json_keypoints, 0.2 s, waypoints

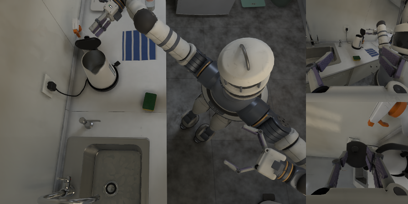R 268 -643 298, 97 3 -24, -22 -24 -95, 52. L 253 118 402, 22 -96 -20, -93 -26 24, 120. Camera 498 -12 1104, -21 -22 -95, -72 70 -1
{"right": {"points": [151.6, -646.3, 326.1, 276.2, -634.8, 331.6, 260.2, -651.6, 263.9]}, "left": {"points": [226.2, 232.8, 425.5, 187.2, 99.7, 419.1, 317.8, 136.6, 384.9]}}

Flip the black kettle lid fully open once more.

{"right": {"points": [119.6, -620.6, 326.8, 245.5, -612.6, 328.7, 224.2, -640.9, 259.3]}, "left": {"points": [226.4, 233.2, 425.4, 187.4, 100.0, 419.0, 318.0, 137.0, 384.7]}}
